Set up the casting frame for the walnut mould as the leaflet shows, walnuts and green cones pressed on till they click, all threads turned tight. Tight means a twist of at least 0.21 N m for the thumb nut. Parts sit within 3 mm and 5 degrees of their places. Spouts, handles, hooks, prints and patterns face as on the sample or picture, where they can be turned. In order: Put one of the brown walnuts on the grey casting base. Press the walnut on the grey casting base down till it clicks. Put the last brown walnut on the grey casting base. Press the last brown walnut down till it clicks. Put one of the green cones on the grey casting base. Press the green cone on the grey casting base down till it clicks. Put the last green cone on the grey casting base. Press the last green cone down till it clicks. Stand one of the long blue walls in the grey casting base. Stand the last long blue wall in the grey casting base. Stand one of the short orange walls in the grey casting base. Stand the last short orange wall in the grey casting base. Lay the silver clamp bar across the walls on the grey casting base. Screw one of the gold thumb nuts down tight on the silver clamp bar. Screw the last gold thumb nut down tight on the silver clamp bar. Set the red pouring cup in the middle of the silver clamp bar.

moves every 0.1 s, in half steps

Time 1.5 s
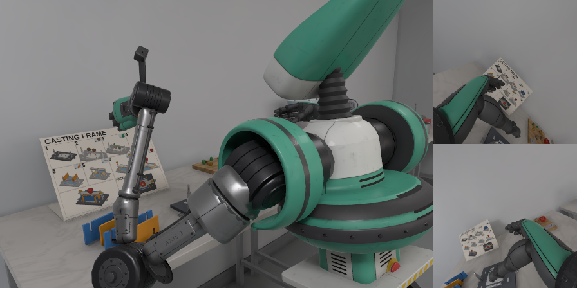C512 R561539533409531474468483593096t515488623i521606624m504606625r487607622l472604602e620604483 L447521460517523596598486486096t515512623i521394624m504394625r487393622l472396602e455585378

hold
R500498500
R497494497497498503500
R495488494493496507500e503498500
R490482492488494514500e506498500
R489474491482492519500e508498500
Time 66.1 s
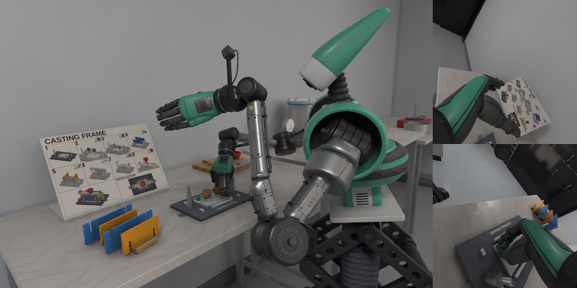C512 R504604522499600498470498405007t514535625i524556626m506558625r489543556l478542551e574578596 L474521461457523587587486547096t515512623i521394624m504394625r487393622l472396602e528585399

Rt500499500i500501500m500501500
R500500500t500499500i500502500m500502500
Rt500498500i499502500m500502500
Rt500497500i499503500m500503500
Rt501494499i500510499m500508500r500499504l500499503
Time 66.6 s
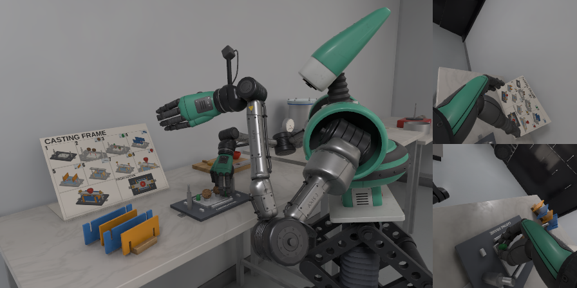C512 R504604522499600498470498405013t514532625i524558626m506561625r489543556l478542551e573578596 L474521461457523587587486547096t515512623i521394624m504394625r487393622l472396602e528585399

Rt501496499i500508499m500506500
Rm501503500r500498507l501498506
Ri500501500
R501486501r500501503l500500503
R500468500r500500502l500500502
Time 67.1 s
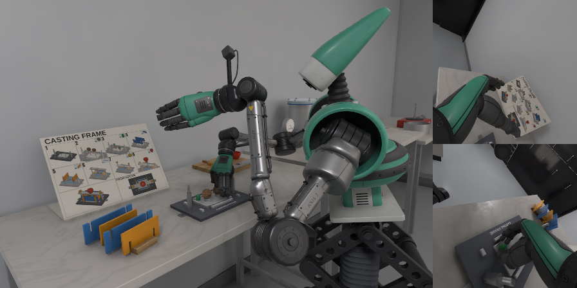C512 R504604522499600498470498405023t515528624i524566625m507566625r490541563l478539557e573578596 L474521461457523587587486547096t515512623i521394624m504394625r487393622l472396602e528585399

R500458497503492500500r500500502
R502462490507482499500t500501500l501499502
R502478487511472498500l501500501
R501494483513466499500r500499501l501500501
R499504484513464499500
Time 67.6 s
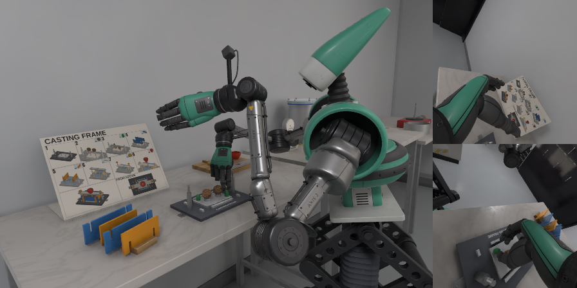C512 R505597520499600505487505401022t515529624i524566625m507566625r490541565l479539559e566574592 L474521461457523587587486547096t515512623i521394624m504394625r487393622l472396602e528585399

R499504484513464499500
R502506485514464498500
R502506485513466499500
R502506487510472499500
R502504490507480499500
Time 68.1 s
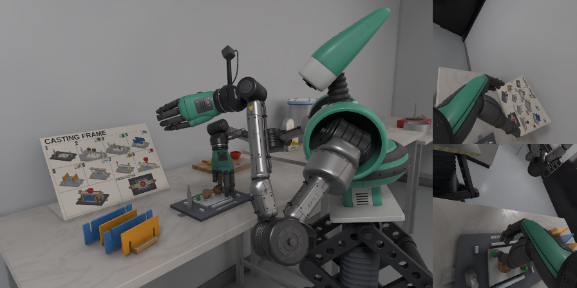C512 R505599517497599515516515402022t515529624i524566625m507566625r490540566l479539559e558571586 L474521461457523587587486547096t515512623i521394624m504394625r487393622l472396602e528585399

R500506494504488499500
R500508497503494500500
R500510500
R501512499
R500514500
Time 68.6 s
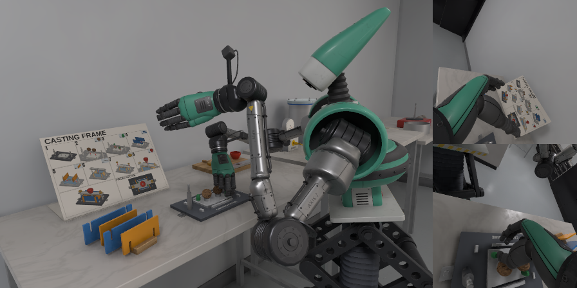C512 R505601516496598517522518404022t515528624i524566625m507566625r490540566l479539559e556571584 L474521461457523587587486547096t515512623i521394624m504394625r487393622l472396602e528585399

R500518500
R500524500t500500501
R501532501t500501501
R500532503
hold
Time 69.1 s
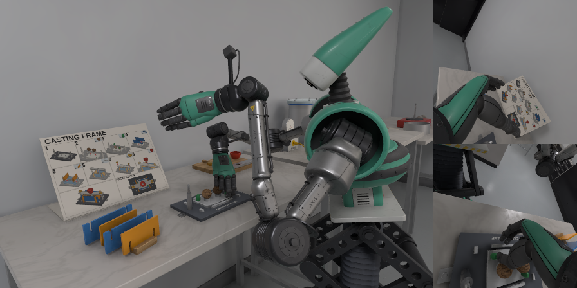C512 R505601515495598519521519404025t515525625i524566625m507566625r490540566l479539559e556571584 L475521461457523587587486547096t515512623i521394624m504394625r487393622l472396602e528585399

Rt500504500
Rt500505500
hold
R498526507t500506500
R500512506t500506500
R498490504496500498500t500506500
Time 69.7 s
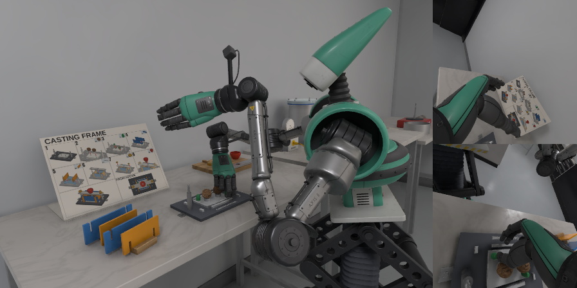C512 R505601515496598519522520404023t514528625i524566625m507566625r490540566l479539559e556571583 L474521461457523587587486547096t515512623i521394624m504394625r487393622l472396602e528585400

R499464501497500500500t501506499
R500440497t501503499e487470501
R504430496500498500500t500498500
R503434497t500496500
R501448499
